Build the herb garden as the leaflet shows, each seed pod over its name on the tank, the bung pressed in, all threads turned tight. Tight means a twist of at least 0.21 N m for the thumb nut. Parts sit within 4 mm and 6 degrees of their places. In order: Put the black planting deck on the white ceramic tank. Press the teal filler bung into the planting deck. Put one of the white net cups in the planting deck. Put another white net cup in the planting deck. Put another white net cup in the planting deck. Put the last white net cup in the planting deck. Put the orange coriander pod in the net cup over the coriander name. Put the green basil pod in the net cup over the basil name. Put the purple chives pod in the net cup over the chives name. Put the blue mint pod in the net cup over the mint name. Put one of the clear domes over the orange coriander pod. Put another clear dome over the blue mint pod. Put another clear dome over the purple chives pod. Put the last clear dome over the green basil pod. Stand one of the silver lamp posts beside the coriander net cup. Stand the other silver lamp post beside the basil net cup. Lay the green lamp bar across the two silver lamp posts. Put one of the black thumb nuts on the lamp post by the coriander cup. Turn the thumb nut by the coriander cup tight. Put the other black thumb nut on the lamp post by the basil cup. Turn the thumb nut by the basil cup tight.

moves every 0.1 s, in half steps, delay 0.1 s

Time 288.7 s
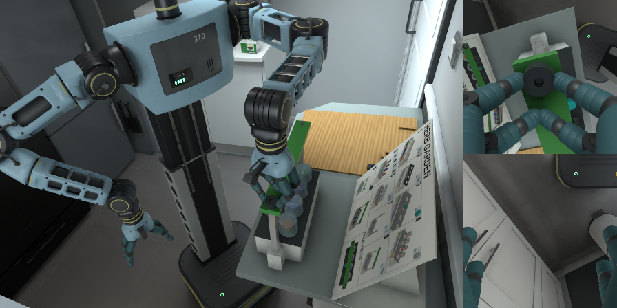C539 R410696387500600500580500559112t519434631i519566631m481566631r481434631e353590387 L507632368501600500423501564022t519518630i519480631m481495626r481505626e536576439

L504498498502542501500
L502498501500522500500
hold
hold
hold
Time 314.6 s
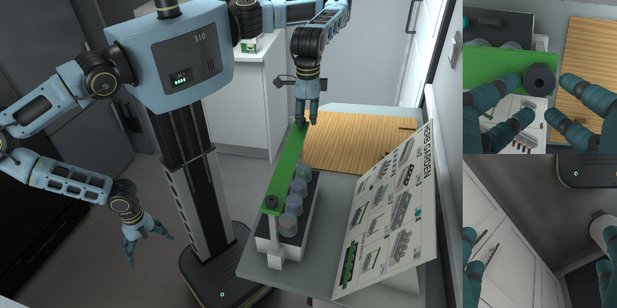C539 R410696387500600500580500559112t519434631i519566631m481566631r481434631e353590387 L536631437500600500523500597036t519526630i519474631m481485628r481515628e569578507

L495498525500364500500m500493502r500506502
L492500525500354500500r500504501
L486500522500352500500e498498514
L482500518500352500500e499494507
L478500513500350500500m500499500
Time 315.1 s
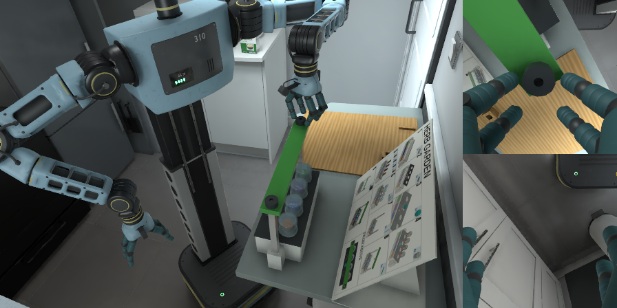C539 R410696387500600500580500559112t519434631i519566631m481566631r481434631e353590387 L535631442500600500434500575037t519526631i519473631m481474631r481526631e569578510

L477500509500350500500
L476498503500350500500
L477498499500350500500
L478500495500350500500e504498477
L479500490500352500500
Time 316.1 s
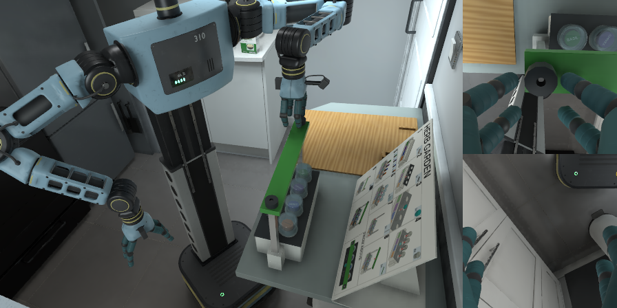C539 R410696387500600500580500559112t519434631i519566631m481566631r481434631e353590387 L528631440500600500467500406037t519526631i519473631m481474631r481526631e570578503

L507500480498350499500e502496483
L512500484500350500500e500496487
L515498486500352500500e501498493
L519498490500352500500
L522498493500352500500
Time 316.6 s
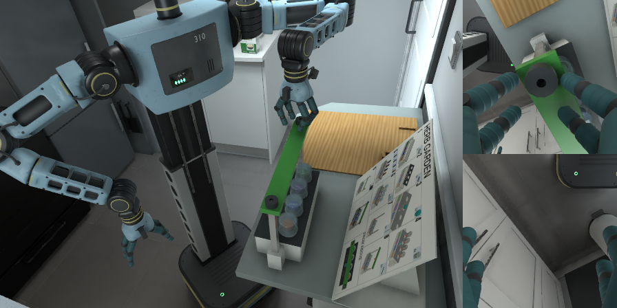C539 R410696387500600500580500559112t519434631i519566631m481566631r481434631e353590387 L529631435500600500576500435037t519526631i519473631m481474631r481526631e570578499

L523500498498350499500
L523500504498350499500
L520500507500362500500
L516500509500384500500
L511498509500416500500t500489500i500511500m500511500r500489500e499494510
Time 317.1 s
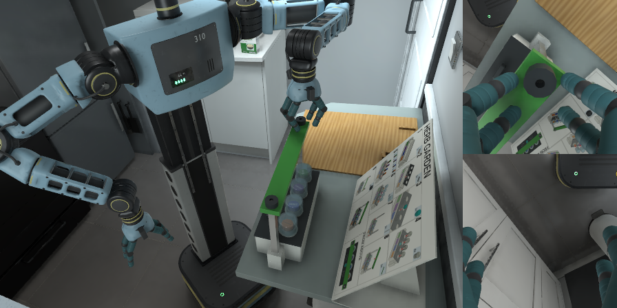C539 R410696387500600500580500559112t519434631i519566631m481566631r481434631e353590387 L534631434500600500593500537037t519526631i519473631m481474631r481526631e570579501

L506500508500450500500
L503498505500476500500t500497500i500503500m500502500r500498500
L500500503500490500500t500491496i500516494m500515494r500486494
Lt500477489i500536481m500532482r500468482
Lt500466480i500548465m500545466r500456466
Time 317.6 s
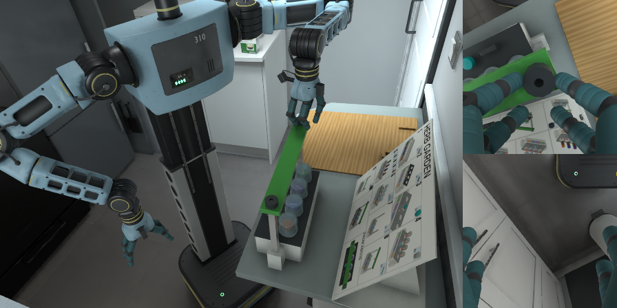C539 R410696387500600500580500559112t519434631i519566631m481566631r481434631e353590386 L535631435500600500571500570025t519520631i519479631m481482630r481518630e570578503

L497498500500518500500i500547465m500533473r500467473
L493498499500548500500t500466480i500549463m500532474r500468474
L487498497500584500500
L481498494500616500500
L479498497500636500500
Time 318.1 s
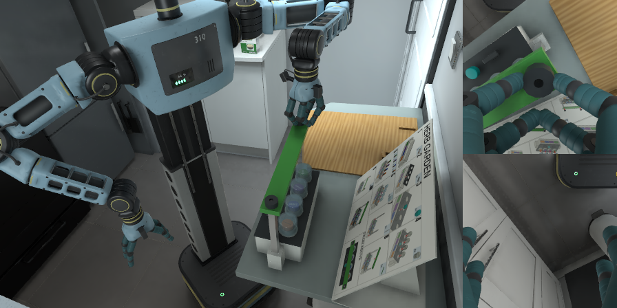C539 R410696387500600500580500559112t519434631i519566631m481566631r481434631e353590386 L534631435500600500585500553022t519518630i519480631m481495625r481505625e570578502

L476498500500646500500e500496482
L475498508500650500500e501494490
L477498512500650500500e499494492
L478498516500650500500e502496501
L483498520500648500500
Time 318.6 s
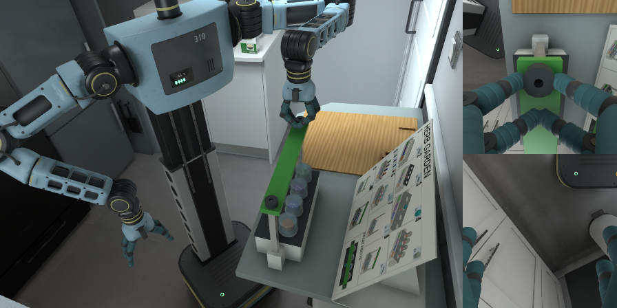C539 R410696387500600500580500559112t519434631i519566631m481566631r481434631e353590387 L530631434500600500588500453022t519518630i519480631m481495626r481504625e570578499

L488498524500648500500
L492498528500648500500
L498498527500650500500
L502498528500650500500
L508498528500650500500
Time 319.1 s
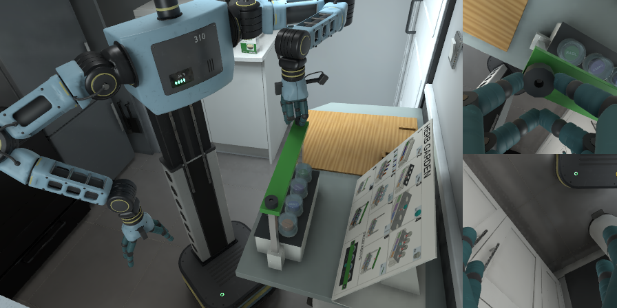C539 R410696387500600500580500559112t519434631i519566631m481566631r481434631e353590387 L527631438500600500499500400022t519518630i519480631m481495626r481504625e570578502

L512498526500650500500e498492533
L516498522500650500500
L520498517500648500500
L522498514500648500500
L525498508500648500500
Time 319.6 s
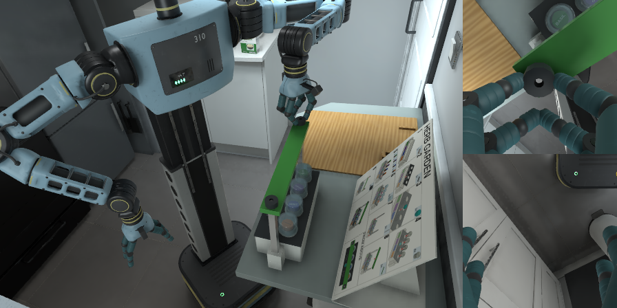C539 R410696387500600500580500559112t519434631i519566631m481566631r481434631e353590387 L530631442500600500410500456022t519518630i519480631m481495626r481504625e569578508

L524500502500650500500
L523500498499650502500
L521498491499650502500e500494500
L518498489500650500500
L514498483500650500500
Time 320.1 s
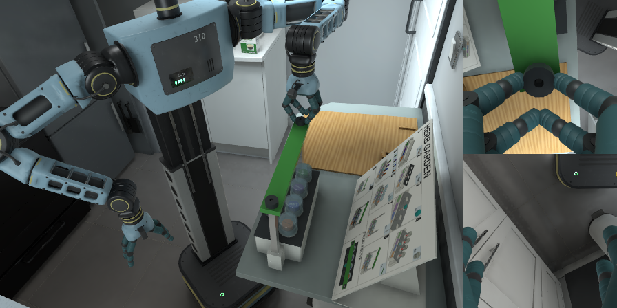C539 R410696387500600500580500559112t519434631i519566631m481566631r481434631e353590387 L535631442500600500419500559022t519518630i519480631m481495626r481504625e569578511

L508498481500650500500
L503498481500638500500
L500498484500616500500
L498498490500582500500
L498498496500546500500t500467481i500549462m500532473
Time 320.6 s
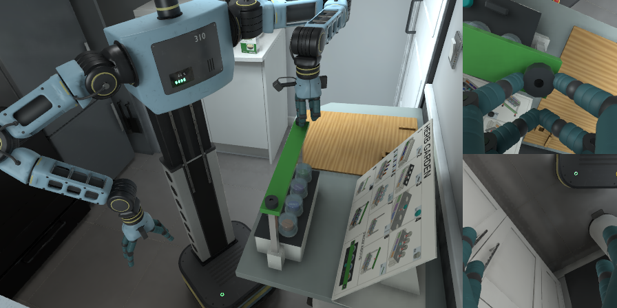C539 R410696387500600500580500559112t519434631i519566631m481566631r481434631e353590387 L537631438500600500510500600022t519518630i519480631m481495626r481504625e569578507

hold
L499498502
hold
hold
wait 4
L499498502500504500500t500482493i500530486m500518489r500482489
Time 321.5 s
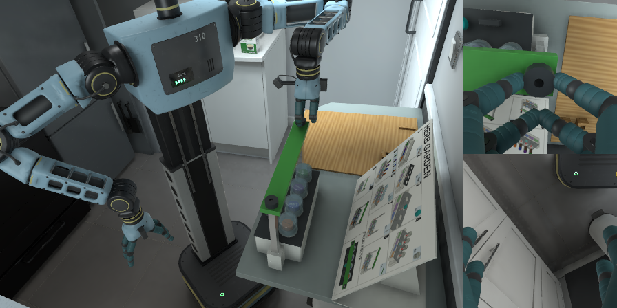C539 R410696387500600500580500559112t519434631i519566631m481566631r481434631e353590387 L536631437500600500529500596022t519518630i519480631m481495626r481505625e569578506

L499498502500506500500t500501500i500501500m500499500r500499500
L499498502500506500500t500502500i500498500m500498500r500502500
L497498503500498500500t500504500i500496500m500496500r500504500
L499498507500470500500t500506500i500494500m500489502r500512502
L500498513500436500500t500507500i500493499m500486503r500515503e499494510
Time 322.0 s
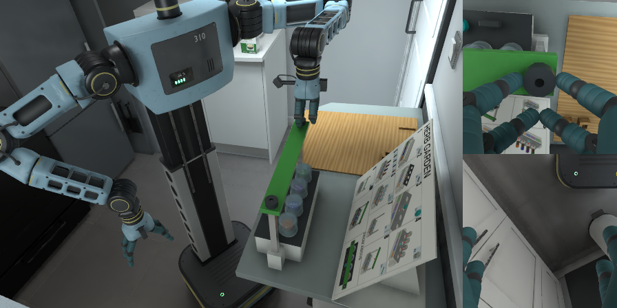C539 R410696387500600500580500559112t519434631i519566631m481566631r481434631e353590387 L536631437500600500531500595028t519521630i519477631m481492626r481507626e569578506

L500500518500398500500t499504501i500497500m500486504r500514504e498494517
L498500524500374500500m500490503r500511503e497494521
L492500525500358500500m500493502e497498519
L488498524500352500500t500499500i500501500r500504501e498498517
L483498520500350500500e499496510
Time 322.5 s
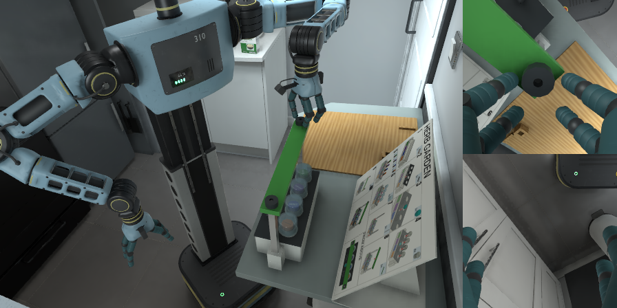C539 R410696387500600500580500559112t519434631i519566631m481566631r481434631e353590387 L536631441500600500452500588038t518527631i519473631m481476631r481524630e569577509

L481500516500352500500
L478500510500352500500
L476500506500350500500m500499500r500501500
L475498502500350500500
L476498498500350500500
